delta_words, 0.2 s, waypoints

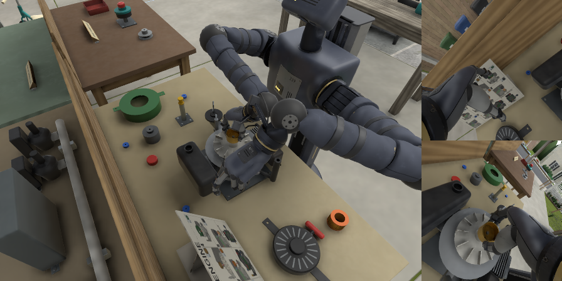R 52 685 609, 0 100 0, -68 0 73, 45, tips 15 16 124, 24 76 126, 6 75 126, -10 42 56, -22 42 51. L 42 565 344, 0 100 0, 91 0 42, 96, tips 15 12 123, 23 -106 124, 6 -106 125, -10 -40 66, -21 -39 60. Base. Camera 1639, -3 76 65, 100 4 0

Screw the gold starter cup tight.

R right 1 near 2 cw 9 open 2t500498500i500502500m500502500r500500500l501499500 L right 0 tipaway 0t500500500i499500500m500500500r500500499l500500500 B500500500
